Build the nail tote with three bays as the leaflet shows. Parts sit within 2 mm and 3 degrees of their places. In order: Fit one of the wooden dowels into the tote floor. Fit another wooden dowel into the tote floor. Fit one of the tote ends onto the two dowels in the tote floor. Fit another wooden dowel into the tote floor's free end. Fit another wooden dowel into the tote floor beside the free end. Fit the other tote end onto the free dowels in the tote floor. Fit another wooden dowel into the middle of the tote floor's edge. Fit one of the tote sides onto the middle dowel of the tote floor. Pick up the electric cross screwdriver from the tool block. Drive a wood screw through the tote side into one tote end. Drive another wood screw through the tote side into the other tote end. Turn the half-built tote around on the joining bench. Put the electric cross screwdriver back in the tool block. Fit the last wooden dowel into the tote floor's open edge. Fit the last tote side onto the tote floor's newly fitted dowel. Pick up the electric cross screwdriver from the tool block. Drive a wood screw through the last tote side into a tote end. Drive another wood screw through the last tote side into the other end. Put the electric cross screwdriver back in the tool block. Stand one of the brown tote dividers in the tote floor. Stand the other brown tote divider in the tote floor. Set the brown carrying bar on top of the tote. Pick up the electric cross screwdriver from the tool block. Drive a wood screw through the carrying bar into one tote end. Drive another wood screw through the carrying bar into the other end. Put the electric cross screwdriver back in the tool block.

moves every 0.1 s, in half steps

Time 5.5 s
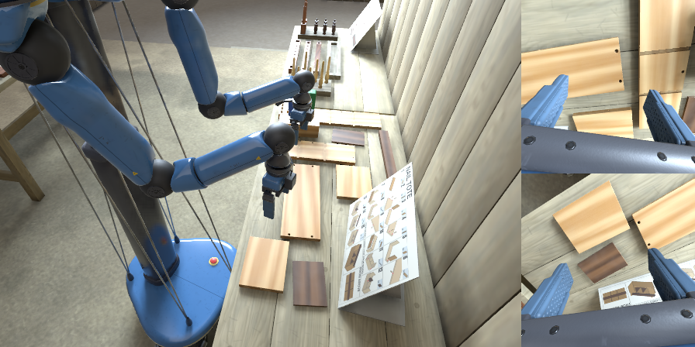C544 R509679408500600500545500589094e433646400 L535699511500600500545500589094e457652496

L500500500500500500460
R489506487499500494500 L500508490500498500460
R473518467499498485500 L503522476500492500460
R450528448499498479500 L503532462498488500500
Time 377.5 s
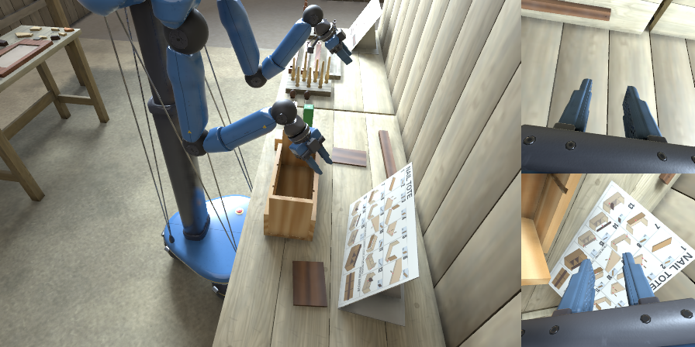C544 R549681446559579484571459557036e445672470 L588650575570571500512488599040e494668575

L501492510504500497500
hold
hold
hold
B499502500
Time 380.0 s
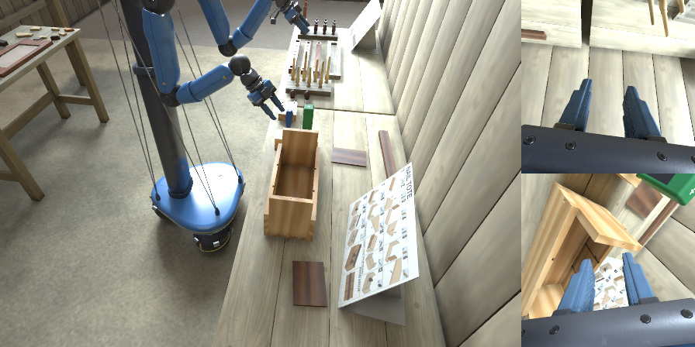C544 R514680523560579484571458557036e410672546 L553650652571571500512488599040e459668651

B476535500
B478533500
B480530500
B482526500
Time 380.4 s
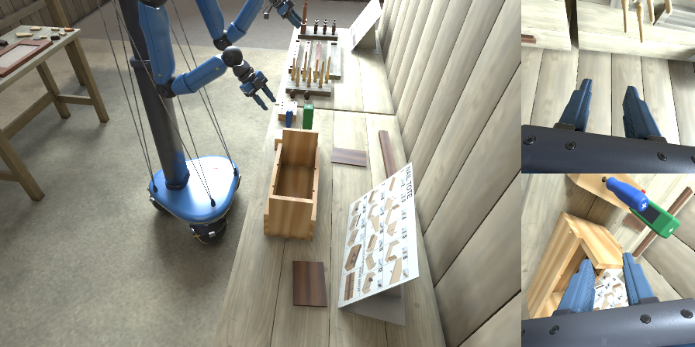C544 R507680539560579484571458557036e403672562 L546650668571571500512488599040e452668667

B484522500
B487518500
B490515499
B493510499
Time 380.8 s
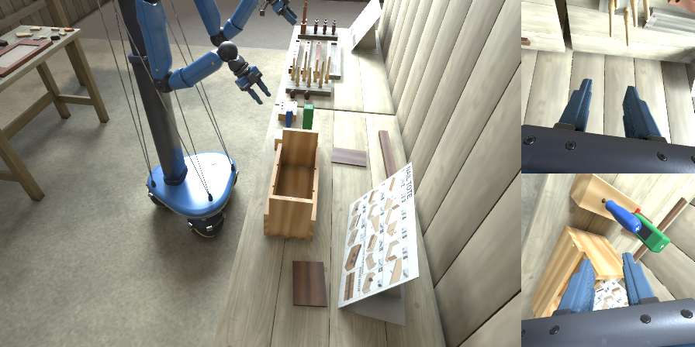C544 R503680548560579484571458557036e399672572 L542650678571571500512488599040e448668677

B496506500
hold
hold
hold
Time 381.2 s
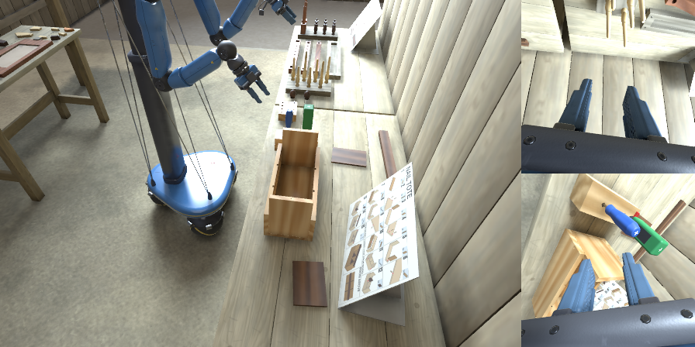C544 R502680550560579484571458557036e398672573 L541650679571571500512488599040e447668678

hold
hold
hold
R519492506493488508540
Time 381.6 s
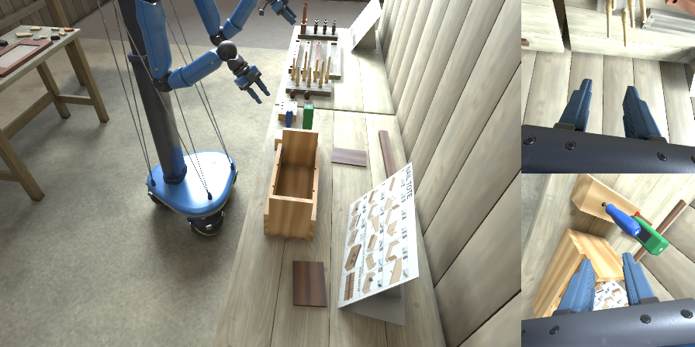C544 R502681549560579484571458557036e398672573 L541650679571571500512488599040e447668678

R542486510487472515540
R574488507485462522540
R598494505486458524540
R608500504487456527534
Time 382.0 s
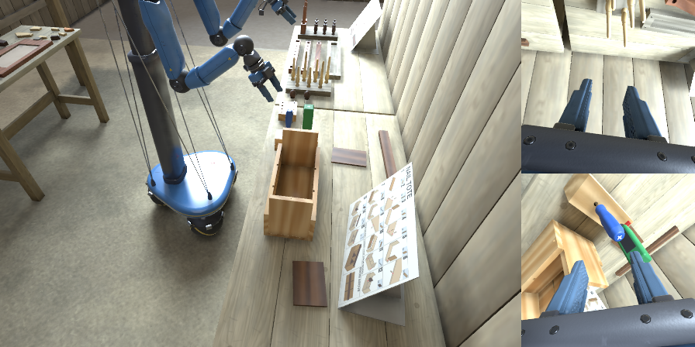C544 R517678551551585490558475577060e420670569 L541650679571571500512488599040e447668678

R606508500491456529500
R599514496495456534500
R586520494497458537500
R568520493498462540500
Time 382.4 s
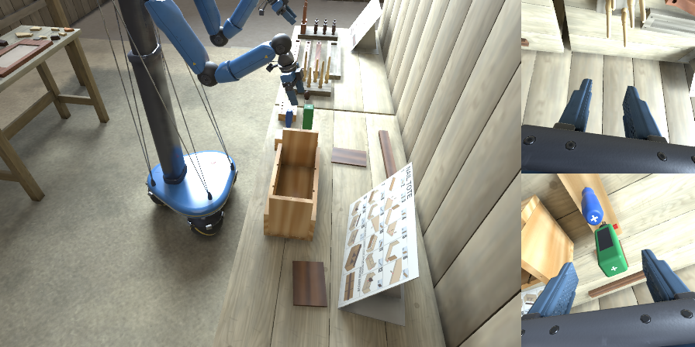C544 R539682551529596499533491594080e450658564 L541650679571571500512488599040e447668678

R553518491498466540500
R537514491498474536500
R523510492496484528500
R511504497496492516500
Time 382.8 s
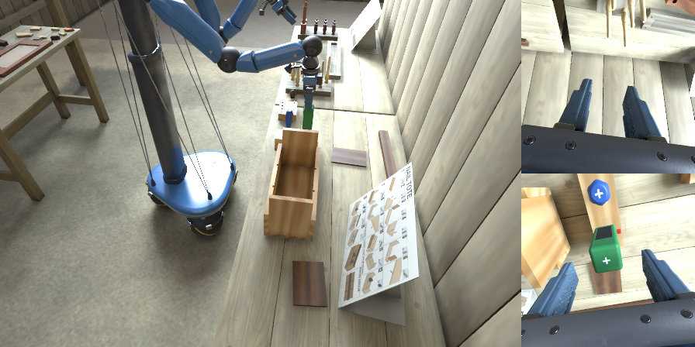C544 R548685549502600501515499599080e469643561 L542650679571571500512488599040e447668678

hold
hold
hold
R498534499500502500500
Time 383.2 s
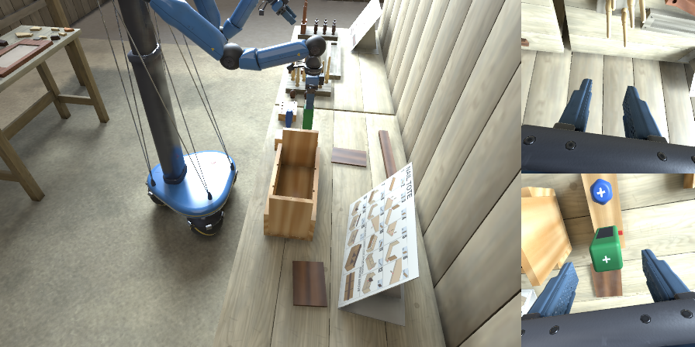C544 R548685549500600500514500599080e471641561 L541650679571571500512488599040e447668678

R499570497
R499594497
R501598498
R498578499
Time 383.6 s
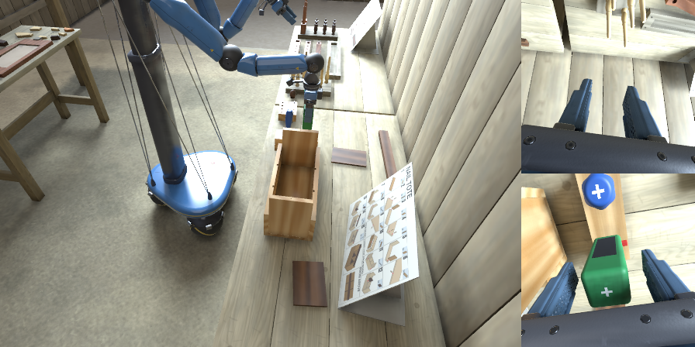C544 R548704548500600500514500599080e470642561 L541650679571571500512488599040e447668678

R497548501501502498500
R499522502
hold
R500500500
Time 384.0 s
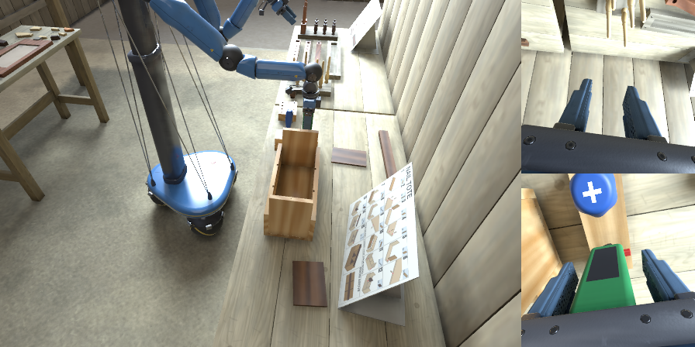C544 R548710548500600500515500599080e470642561 L541650679571571500512488599040e447668678

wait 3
R500500500500500500460
R500500500500500500460
R500500500500500500460
hold
hold
R498500499500500500460
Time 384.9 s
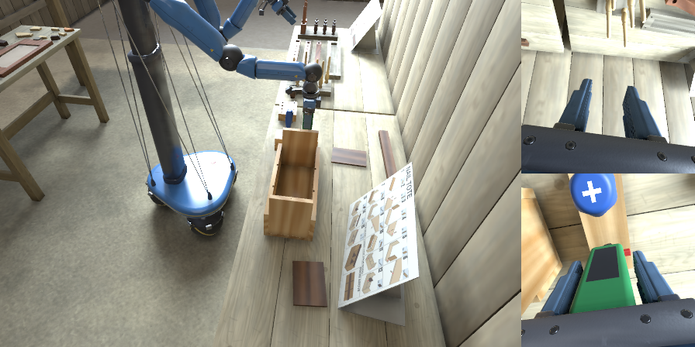C544 R548710548500600500515500599053e470642561 L541650679571571500512488599040e447668678

R498500499500500500460
R498500499499500502490
R498500499499500502490
R498500499500500500490
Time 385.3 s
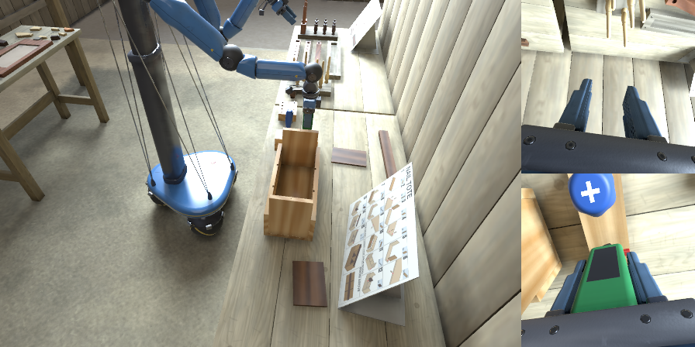C544 R548710549500600500515500599046e470642561 L541650679571571500512488599040e447668678

hold
hold
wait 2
R498488499
R498472499
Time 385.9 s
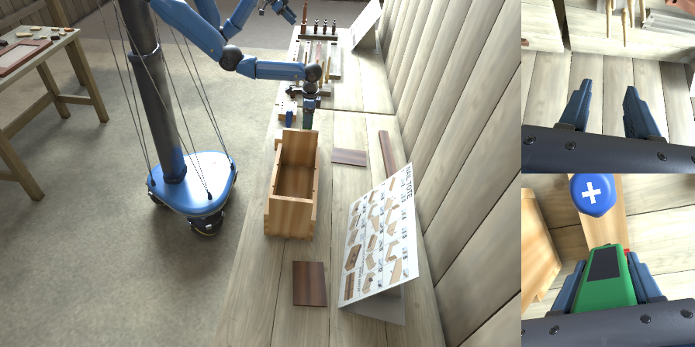C544 R548710549501600500515500599046e469643561 L541650679571571500512488599040e447668678

R501446498
R500426500
R500412500
R500414504
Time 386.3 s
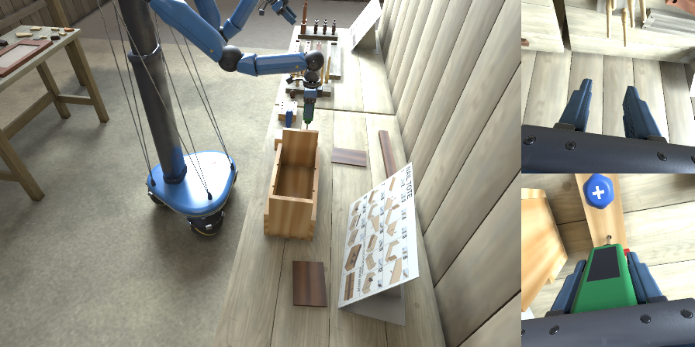C544 R548696548500600500515500599046e469643561 L541650679571571500512488599040e447668678

R508438527502502497500
R515466554506504494500
R518484586507508495500
R518494611506510497500
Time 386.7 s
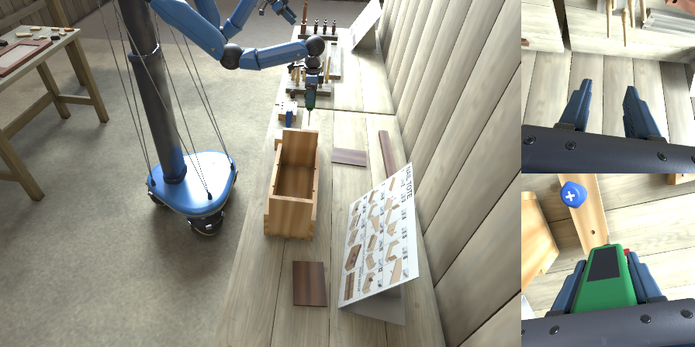C544 R551687559503600504519496598046e470642565 L541650679571571500512488598040e447668678

R511502623502508501500
R500508622498504503500
R491512619495498504500
R484514617494496503500
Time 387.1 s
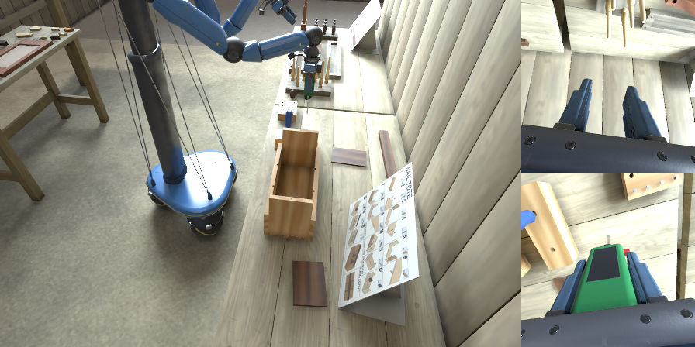C544 R551689586501600502522497598046e472641578 L541650679571571500512488599040e447668678

R480508617495496502500
R475502617496496503500
R473494618499496502500
R472486615500496500500
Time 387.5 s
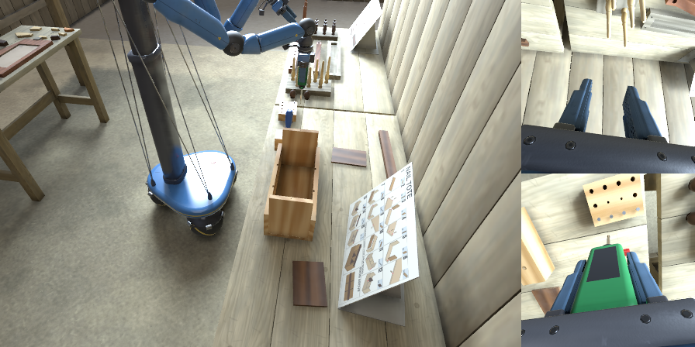C544 R547691612500600499519501598046e470640591 L541650679571571500512488599040e447668678

R474484595
R480486569503500499500
R489490535
R497494510
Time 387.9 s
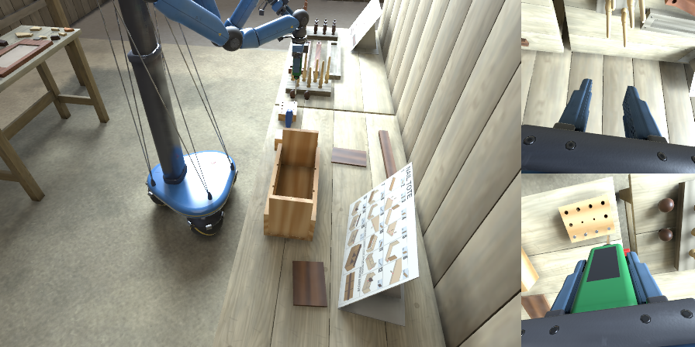C544 R542688628500600500518500598046e468639598 L541650679571571500512488599040e447668678

hold
hold
hold
hold
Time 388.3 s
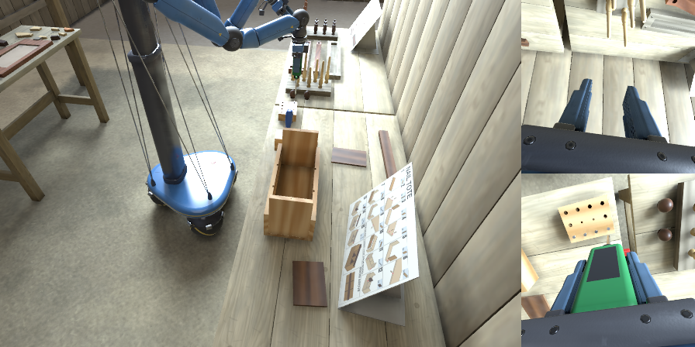C544 R542688628500600500518500598046e468639598 L541650679571571500512488599040e447668678

R497526501499498502500
R497552501
R499550502
R500534500502500501500
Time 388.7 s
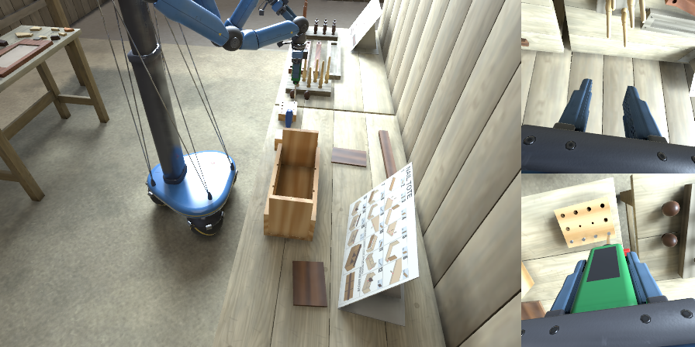C544 R542697628499600499517501599046e468639598 L541650679571571500512488599040e447668678

R500522500
R498514499500500500500
R497510501
hold
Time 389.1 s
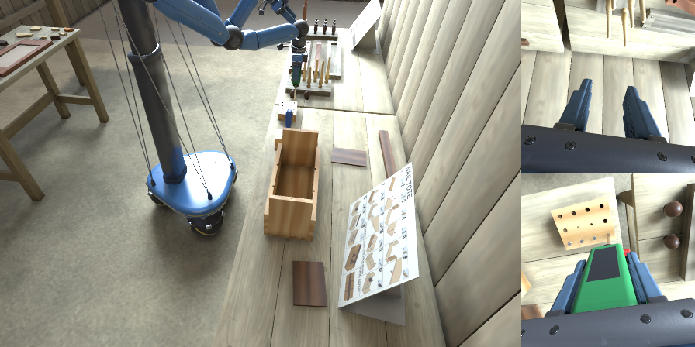C544 R542700628499600500517500599046e469638599 L541650679571571500512488599040e447668678

hold
hold
hold
hold
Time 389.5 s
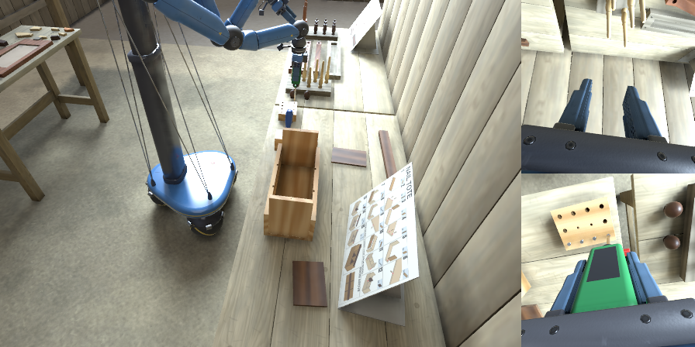C544 R542700628499600500517501599046e469638599 L541650679571571500512488599040e447668678

R498502499
R498500499
R500498500
hold
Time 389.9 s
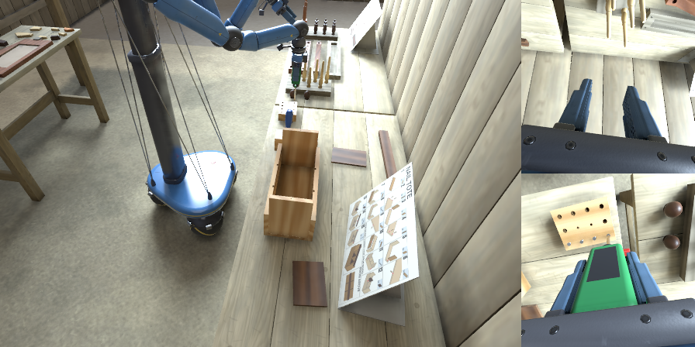C544 R542700628499600500517500599046e469639598 L541650679571571500512488599040e447668678

hold
hold
R498492499
R498484499
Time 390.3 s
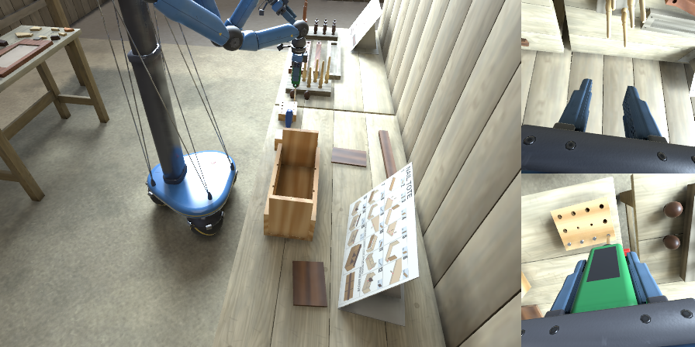C544 R542700628499600500517500599046e469639598 L541650679571571500512488599040e447668678

R500478500
R500476500
R500478500
R500480500
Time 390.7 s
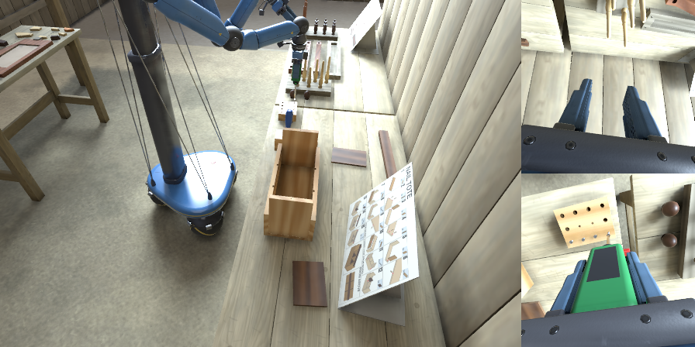C544 R542696628499600500517500599046e469638598 L541650679571571500512488599040e447668678

R500480500
R499476502
R499464502
R498458499
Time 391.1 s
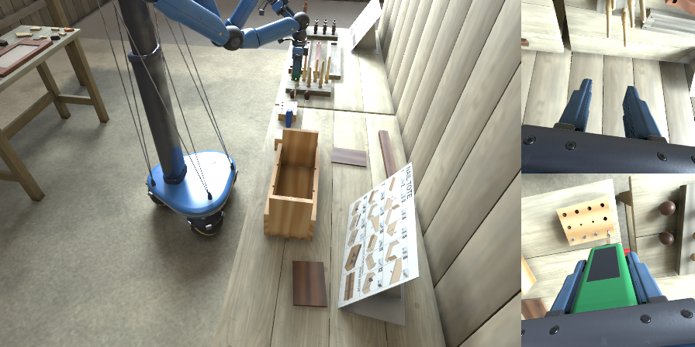C544 R542690628499600500517500599046e469638599 L541650679571571500512488599040e447668678

R498470499
hold
hold
hold
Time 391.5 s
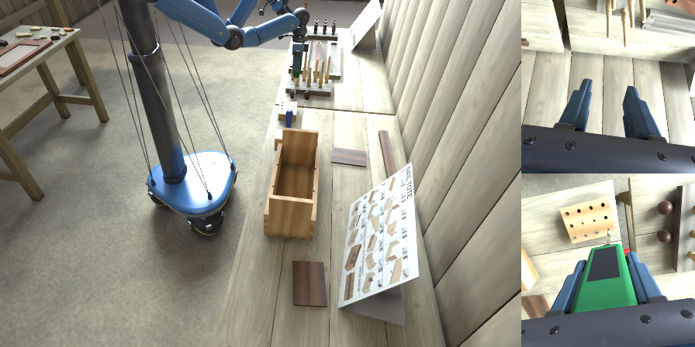C544 R542687628499600500517500599046e469638599 L541650679571571500512488599040e447668678

R501482498505498496500
R500468496510494490500
R492468486521486482500
R476476477533480475500
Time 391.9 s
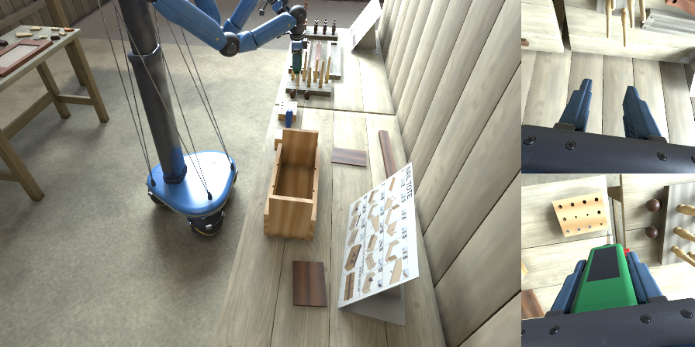C544 R541682626508599512509487599046e465643595 L542650679571571500512488599040e447668678

R450486467538478473500
R425492462538478473500
R407496466534480476500
R396500473531482481500
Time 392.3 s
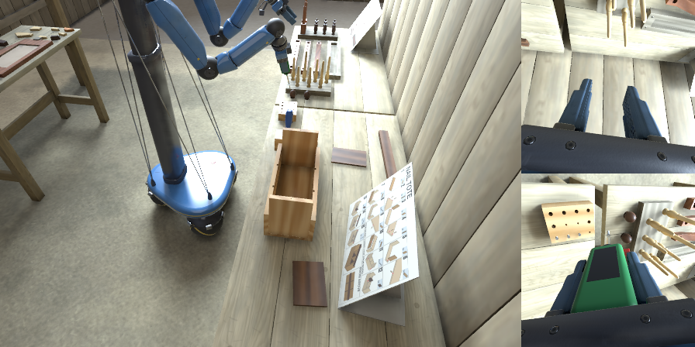C544 R524681619523588541489461591046e444662581 L541650679571571500512488598040e447668678

R391504482527482485500
R390508488524484486500
R388512494524486490500
R391514498522486494500
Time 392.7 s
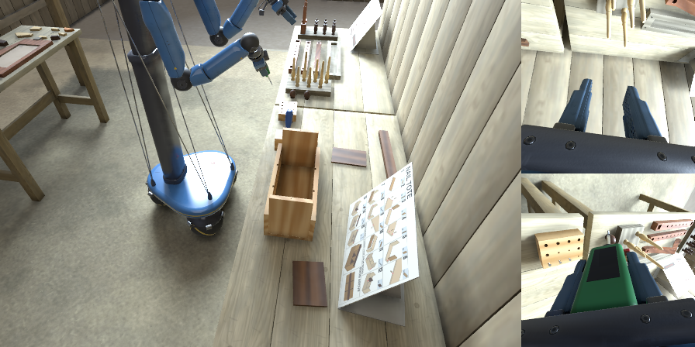C544 R500683617524577559474446580046e416671574 L541650679571571500512488599040e447668678

R408514501516490495500
R427514503513494498500
R459510504507496499500
R487504502503498499500
